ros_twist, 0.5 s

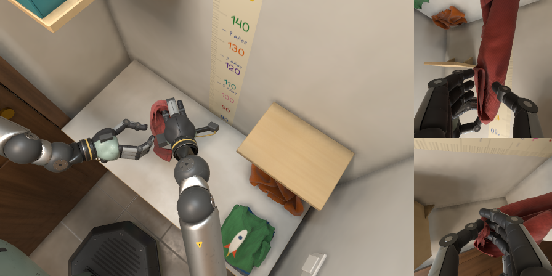R 682 -94 532, 59 72 -37, -23 -29 -93, 0, tips 0 -6 142, 23 3 144, 0 12 147, -23 5 145. L 591 -50 441, 80 -48 -37, 52 85 2, 31, tips 0 25 144, 23 -24 146, 0 -24 146, -23 -24 146. Base. Camera 450 -357 1176, 30 19 -94, 55 -83 1

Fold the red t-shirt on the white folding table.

right_twist: {linear: {x: -0.001, y: 0.000, z: 0.000}, angular: {x: 0.00, y: 0.00, z: 0.00}}
right_gripper: {position: 0.000}
right_thumb: {thumb_x: 0.000, thumb_y: 0.000, thumb_z: 0.000}
right_index: {index_x: 0.000, index_y: 0.000, index_z: 0.000}
right_middle: {middle_x: 0.000, middle_y: 0.000, middle_z: 0.000}
right_ring: {ring_x: 0.000, ring_y: 0.000, ring_z: 0.000}
left_twist: {linear: {x: 0.005, y: -0.006, z: 0.001}, angular: {x: -0.05, y: -0.01, z: -0.02}}
left_gripper: {position: 0.028}
left_thumb: {thumb_x: 0.000, thumb_y: 0.007, thumb_z: 0.003}
left_index: {index_x: 0.000, index_y: -0.002, index_z: 0.003}
left_middle: {middle_x: 0.000, middle_y: -0.003, middle_z: 0.003}
left_ring: {ring_x: 0.000, ring_y: -0.002, ring_z: 0.003}
cmd_vel: {linear: {x: 0.000, y: 0.000}, angular: {z: 0.000}}
